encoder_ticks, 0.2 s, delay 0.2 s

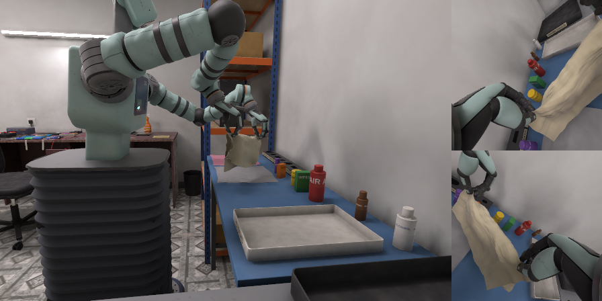R joints 110 42 -93 127 108 -115 173, 410 -65 211, 0 -1 -100, 90 -44 0, 0, tips 13 36 103, 19 46 105, 4 47 104. L joints 58 36 -32 98 84 -94 37, 551 82 182, 0 0 -100, -72 70 0, 0, tips 13 -37 103, 18 -47 105, 4 -47 104. Torso joints 243. Base. Camera 282 -863 308, 13 97 -19, 99 -13 1
3304,2528,992,3488,3282,735,4013,0,13,36,103,19,46,105,4,47,104,2706,2455,1681,3161,3005,974,2465,0,13,-37,103,18,-47,105,4,-47,104,243,0,0,2048

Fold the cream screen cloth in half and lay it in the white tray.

3303,2530,992,3487,3280,736,4010,0,14,44,100,18,38,102,4,45,103,2707,2453,1681,3157,3005,974,2463,0,14,-44,100,18,-40,102,4,-46,104,243,12,-4,1981
